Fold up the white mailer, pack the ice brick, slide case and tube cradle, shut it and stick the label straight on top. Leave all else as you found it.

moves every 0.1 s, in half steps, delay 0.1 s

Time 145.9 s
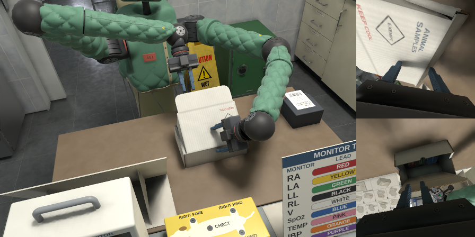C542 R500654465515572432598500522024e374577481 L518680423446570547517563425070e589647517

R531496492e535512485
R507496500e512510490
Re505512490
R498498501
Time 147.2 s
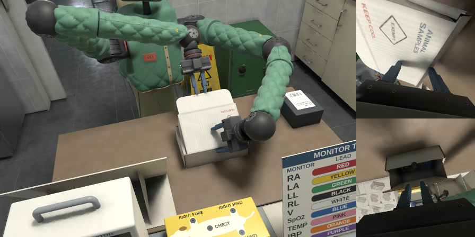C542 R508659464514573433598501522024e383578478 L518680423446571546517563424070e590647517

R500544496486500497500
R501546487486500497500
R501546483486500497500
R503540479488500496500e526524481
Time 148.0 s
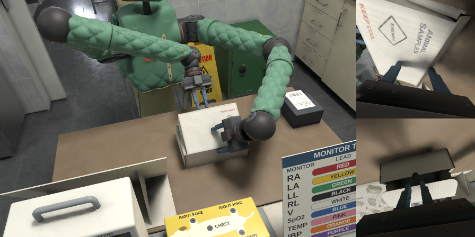C542 R510675460517562423598500521024e392583474 L518680423447571546517562424070e590647517

R505520471 L495500508499502498500
R504516473e506522484 L497500507497502499500
R504510476e507518488 L497502507493502500500
R500508486 L495502508487500499500e503500501
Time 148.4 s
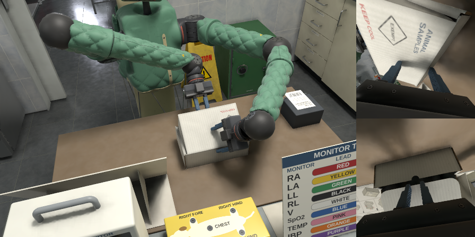C542 R511680454517562423598500521024e393587472 L518680423447572545516560422070e590646518

R500506496 L495504508483500496500e508492509
R498504504 L497504509480500494500e514500510
R497500509 L497504509478500495500e517500515
R495496518 L497506509473500496500e521500518
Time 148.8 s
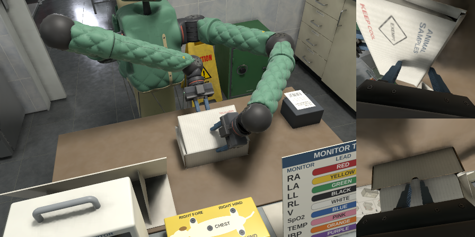C542 R511681454517562423598500522024e393587471 L518681424450579534518548414069e595643522

R491492527 L498508508472500494500
R484488531 L499508506469500492500
R476486530 L499508506467500493500
R465480520e472494504 L497508507470500493500
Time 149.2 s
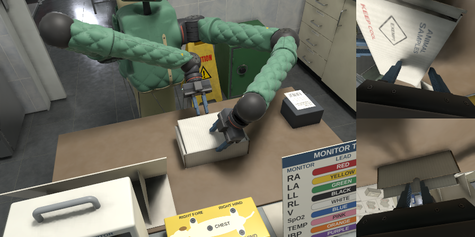C542 R509680459517562423598500522024e393586472 L518682425453586519520531407069e600642527

R462478510e463494505 L499508506472500494500
R472484504e474500500 L498502504482500495500
hold
hold
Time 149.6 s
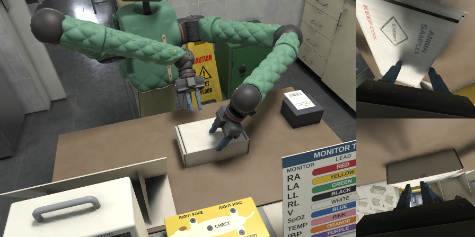C542 R503676461517562423598500522024e386584474 L517684426456590505521516404069e605641532

hold
R490476499500500500476 L518468510494500499470
R481456496501498502500 L540442522490500495500e522476531
R475452487504486507500 L564446552473496487500e555466574
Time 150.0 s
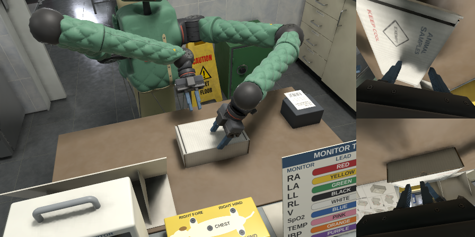C542 R502674460517562423598500522013e385583475 L520680427456590503521514403061e606641533

R479466478509474513500 L575476580458492479500e581480612
R480482465514464522500 L589492595451490475500e593496638
R487494461516458525500 L587498591451490475500e581498641
R485504455519454526500 L590498592449490473500
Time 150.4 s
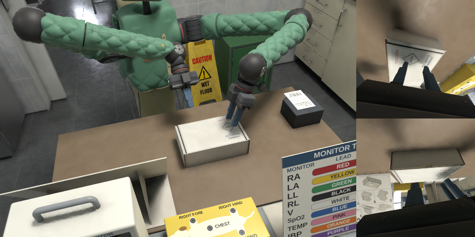C542 R498668455524570432590510541000e371583477 L537675443471592474526481405040e622635556

R485504458518454524500 L584496591451490475500
R485502458516454525500e464530488 L585492593449490473500
R484502460517454527500 L586490597449490473500
R484500460517454527500 L586490597449490473500
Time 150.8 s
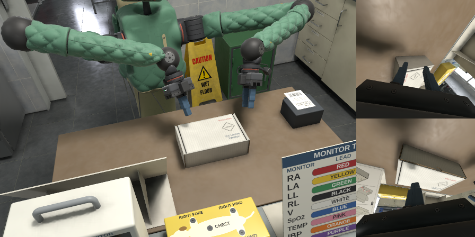C542 R495669446529582451569518570000e359589476 L555675462491579440525443421040e636638590

R481502460517454527500 L585492595451490475500
R480504458517454527500 L585490595451490475500
R479504459517454527500e512536474 L586488597449490473500
R480502461516454525500e522532474 L588492593452490474500
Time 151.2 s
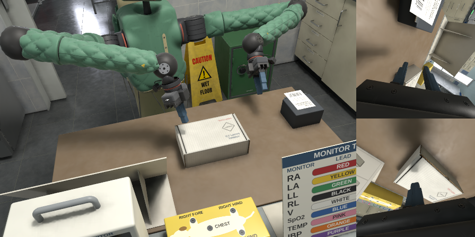C542 R491671436524594474534517592000e355597471 L576673485511548413515413453040e642655635

R480500461516454525500e528532473 L593496585457490478500
R479500459517454527500e538532471 L601514561470494483500
R477500457517454527500e545528471 L600530531485498491500
R479500456517454527500e549524473 L587544499493498497500
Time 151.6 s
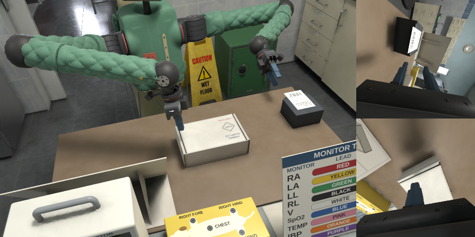C542 R488671429513599490504510599000e358601468 L593675498519527406506404473040e638663660

R479502459516458525500e551520477 L565546482
R485498476510472515500 L532530484
R490496492 L511510495
hold
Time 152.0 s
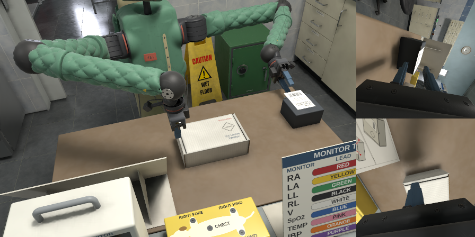C542 R485671422500600501478499598000e365605464 L605683495520526405506403475040e636665666

hold
R498498501
hold
R499500498 L499496498
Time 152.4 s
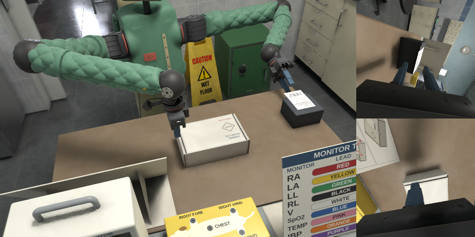C542 R485671422500600501478499598000e365605464 L605683495520525405506403475040e636665666

R499500498498500501500 L499494498
R497498499
hold
hold
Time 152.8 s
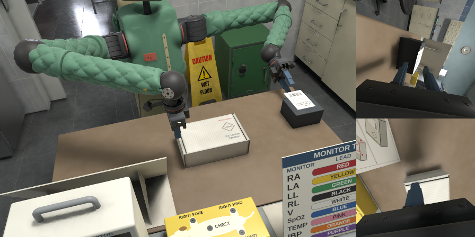C542 R485671421500600500478500598000e366605464 L605683495520526405506403475040e636665666

hold
L500498486
L502500470502500499500
L504500462
L503500467
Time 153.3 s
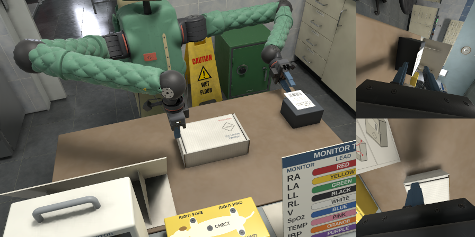C542 R485671421500600500478500598000e366605464 L606683492520526406505403475040e638665662

L501498483
hold
L498496501
hold
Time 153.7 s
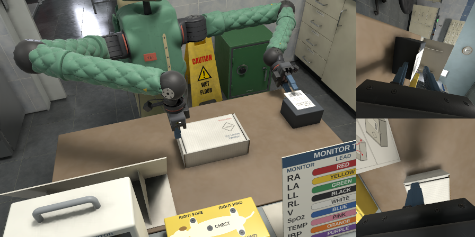C542 R485671421500600500478500598000e366605464 L607684487520526406505403474040e639664658

L497498499500500500460
hold
hold
hold
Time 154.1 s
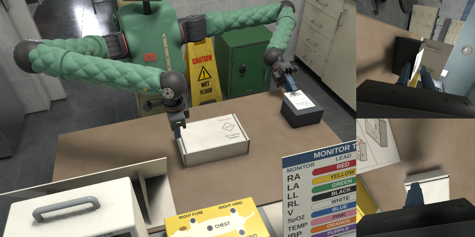C542 R485671421500600500478500598000e366605464 L607684487520526406505403474016e639664657

hold
hold
L498498504
L497492507
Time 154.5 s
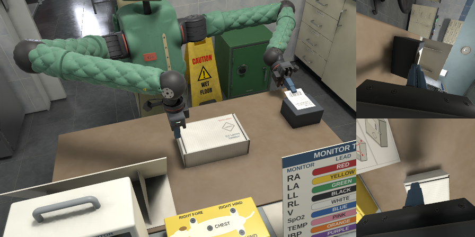C542 R485671421500600500478500598000e366605464 L607683487521525405505403476000e639664657

L495478510
L494462516
L493448523
L490442521
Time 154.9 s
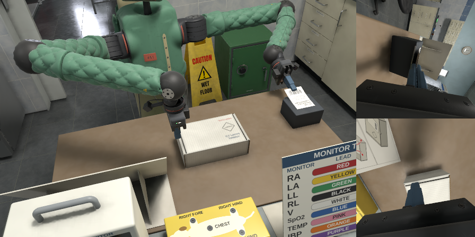C542 R485671421500600500478500598000e366604464 L607680488520526406505403474000e638664659

L475432513
L455426500
L420446475
L393478452e523462383
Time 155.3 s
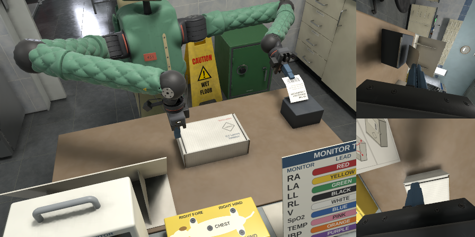C542 R485671421500600500478500598000e366605464 L602666491520526406505403474000e639662659

L380494439
L375492438499500498500
L370494438
L377494441
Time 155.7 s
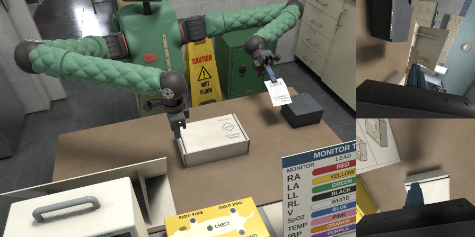C542 R485671421500600500478500598000e366605464 L579664479520526406505403474000e642654632

L377494441e484462330
L380494442e470462331
L376496439e459464329
L376496439e450474333
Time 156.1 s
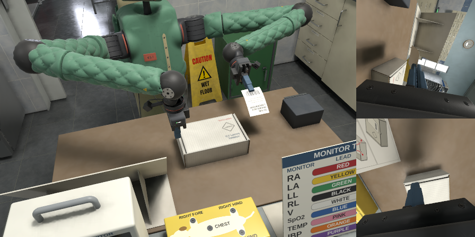C542 R485671421500600500478500598000e366604464 L554663467520526406505403474000e640646599

L378494440e441478341
L380496442e430484346
L378496440e421484351
L383498444e419488366
